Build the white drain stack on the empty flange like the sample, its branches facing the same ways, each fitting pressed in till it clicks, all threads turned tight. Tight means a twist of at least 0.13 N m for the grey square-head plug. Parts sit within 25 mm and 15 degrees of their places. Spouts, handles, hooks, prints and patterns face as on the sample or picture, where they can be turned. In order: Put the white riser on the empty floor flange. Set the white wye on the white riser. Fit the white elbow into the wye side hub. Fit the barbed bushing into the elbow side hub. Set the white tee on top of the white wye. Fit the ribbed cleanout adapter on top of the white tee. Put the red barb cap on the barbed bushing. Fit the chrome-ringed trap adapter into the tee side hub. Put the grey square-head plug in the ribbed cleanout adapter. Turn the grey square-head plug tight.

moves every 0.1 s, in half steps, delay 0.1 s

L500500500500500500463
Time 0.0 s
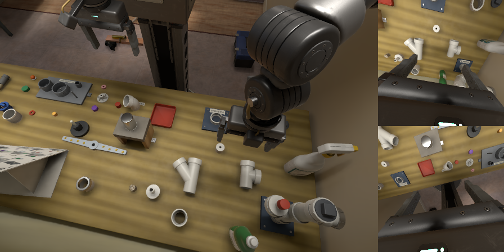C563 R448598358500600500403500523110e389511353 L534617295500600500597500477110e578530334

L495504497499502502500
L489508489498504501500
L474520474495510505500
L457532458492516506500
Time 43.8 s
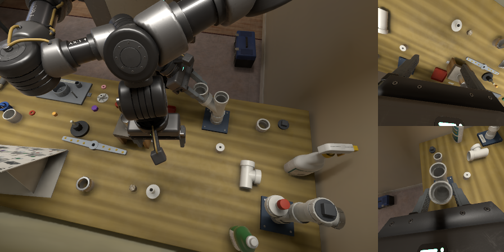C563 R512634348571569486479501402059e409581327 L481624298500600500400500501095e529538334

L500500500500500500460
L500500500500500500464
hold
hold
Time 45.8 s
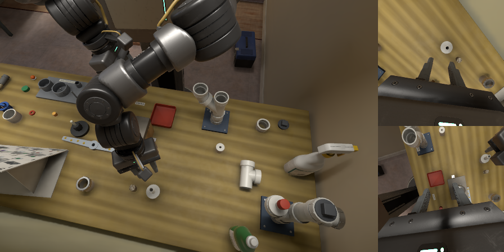C563 R458611340532595493479500402056e376545337 L468648282512597480407504463038e508556328

R376482475506500532500e452434557 L490550475485480499500
R381484475506500532500e464432558 L495544478487484500500
R389486476507500530500e481434557 L499536484489486499500
R413490482505500525500e494448544 L501524489492490498500
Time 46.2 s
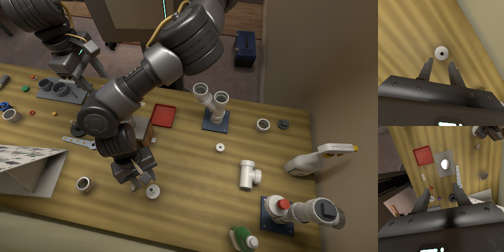C563 R434608335512599497479500402056e366532348 L466657278516595473413501451038e501565327

R439492488504500520500e505460531 L503516495
R466496492503500513500e512472521 L502508496497498501500
R487498498501500507500e513478515
R498500499e510488507
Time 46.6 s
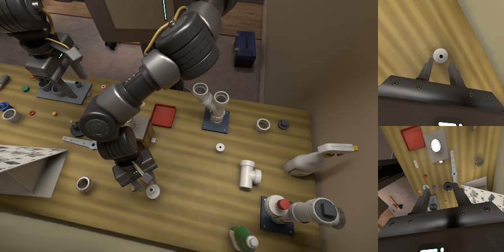C563 R423606333501600500479500402056e365524355 L466660276518594471415500448038e499568327

hold
hold
hold
L502510496
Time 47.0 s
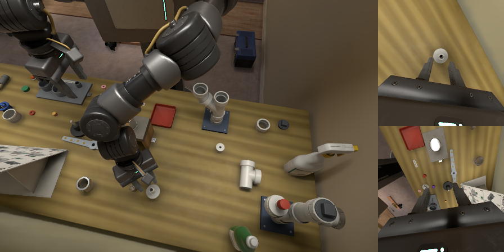C563 R423606333500600500479500402056e366522356 L466660276517594471415500448038e500568327

L504522493
L506540487
L508552484498500499500e498548495
L510550485e498550495
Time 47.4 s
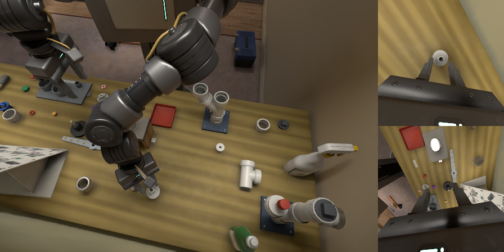C563 R423606333500600500479500402056e366522356 L467666275518594471415500448038e499571326

L507536490e502538496
L505516494
hold
hold
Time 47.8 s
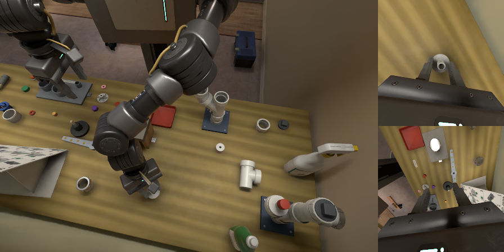C563 R423607332500600500479500402056e366523356 L468672273518594471415500448038e499579326

hold
hold
L500500500500500500468
hold
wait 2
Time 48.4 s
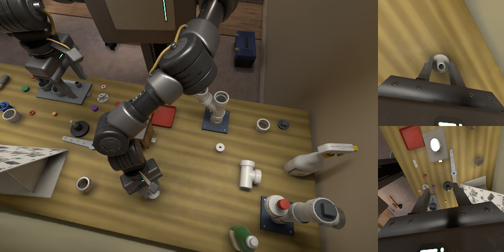C563 R423606333500600500479500402056e366523356 L468672273518594470415500448035e499579326

hold
hold
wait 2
L500490500
L500474500
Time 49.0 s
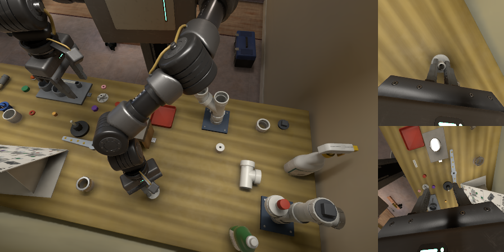C563 R423606333500600500479500402056e366523356 L468672273518594470415500448015e499579326

L501448503500496500500
L505426509502492501500
L512408521503480504500
L519400534504468504500e522420509
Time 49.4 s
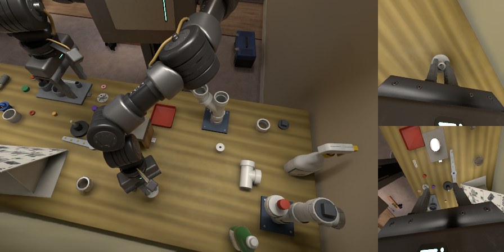C563 R423607332500600500479500402056e366523356 L468663273518594471416500446015e501573326

L526400551504460504500e522406515
L534404562505458503500e523392525
L541416574505458503500e533398528
L545420580505458503500e539402533
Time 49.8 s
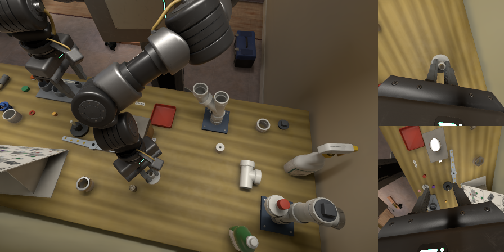C563 R423606332500600500479500402056e366522356 L472646280521595477428498430015e505556328

L549428587505458503500e543410535
L551432590504456500500e547418536
L553438595504456500500e548422539
L554444598504456500500e549428540
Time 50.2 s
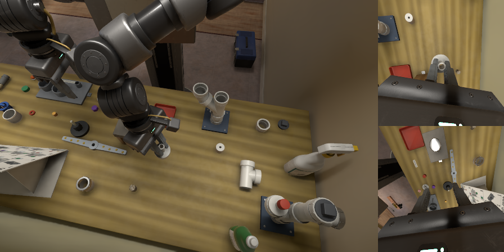C563 R423606333500600500479500402056e366522356 L482630298525596486453499412015e514537335

L555450601503458499500e552438539
L554456603504458497500e549440545
L557462602504458496500e548448542
L555466601504456496500e554460536
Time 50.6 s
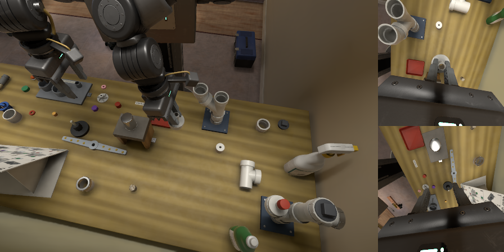C563 R423607333500600500479500402056e366522356 L492620317528596494480500402015e524524343

L555474601503456495500e558472527
L555484601501458494500e557482524
L551498595501458494500e550492516
L544510582501462494500e539502506
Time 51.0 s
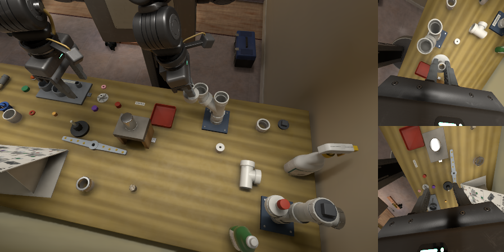C563 R423606333500600500479500402056e366522356 L503614337531595503508501400015e535518349

L530520557503470495500e523510494
L515522532503478495500
L504518511
hold
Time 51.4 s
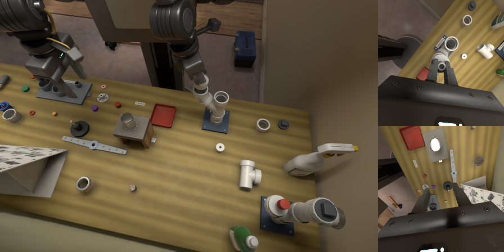C563 R423606333500600500479500402056e366522356 L509617349533594511529501404015e540519349

hold
hold
L502508501
L502516501
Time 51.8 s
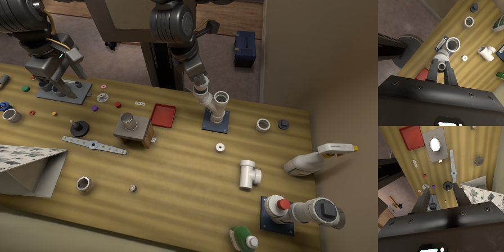C563 R423606333500600500479500402056e366522356 L509618349533594511531501405015e540520348

L500522500
L500520500
L500520500
L500518500
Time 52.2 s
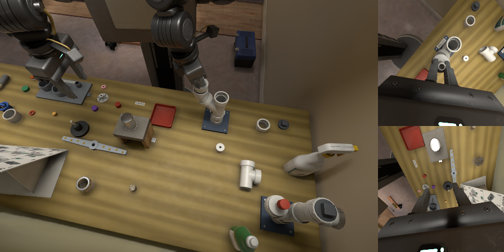C563 R423607332500600500479500402056e366522356 L510622349533594512531501405015e539522346

L502512501
hold
hold
hold
